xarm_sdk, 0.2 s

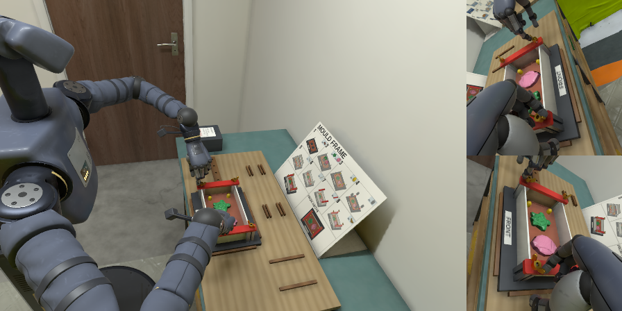R 453 -144 112, 1 0 -100, 49 87 0, 19, tips 14 24 124, 14 73 125, 6 44 74, -10 40 65, -22 39 60. L 436 126 110, -1 -1 -100, -26 97 0, 19, tips 15 -24 124, 15 -73 126, 7 -43 74, -10 -40 66, -21 -39 60. Base. Camera 328 -667 847, 23 75 -62, 97 -24 7
right.set_servo_cartesian([452.5, -143.6, 111.6, 179.7, 0.4, 150.6])
right.set_gripper_position(172)
right.move_thumb(14.4, 24.1, 123.9)
right.move_index(13.9, 73.2, 125.4)
right.move_middle(6.2, 43.9, 74.2)
right.move_ring(-9.5, 39.7, 65.5)
right.move_little(-21.6, 38.6, 59.8)
left.set_servo_cartesian([435.7, 125.8, 110.1, -179.8, -0.5, -165.0])
left.set_gripper_position(167)
left.move_thumb(14.8, -24.1, 124.0)
left.move_index(15.0, -72.8, 125.9)
left.move_middle(6.6, -43.3, 74.3)
left.move_ring(-9.6, -40.0, 65.8)
left.move_little(-21.2, -39.3, 59.6)
base.move(0.0, 0.0, 0.0)

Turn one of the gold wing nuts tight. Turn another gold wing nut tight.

right.set_servo_cartesian([446.8, -146.8, 110.6, 180.0, 0.3, 153.1])
right.set_gripper_position(145)
right.move_thumb(14.6, 24.2, 123.9)
right.move_index(14.9, 66.9, 124.4)
right.move_middle(6.0, 43.9, 73.4)
right.move_ring(-9.5, 39.7, 65.6)
right.move_little(-21.2, 38.9, 59.1)
left.set_servo_cartesian([439.8, 134.1, 110.1, -180.1, 0.0, -162.5])
left.set_gripper_position(128)
left.move_thumb(14.8, -24.3, 124.0)
left.move_index(15.0, -64.9, 124.9)
left.move_middle(6.5, -43.3, 73.7)
left.move_ring(-9.7, -40.0, 65.3)
left.move_little(-20.8, -38.8, 58.9)
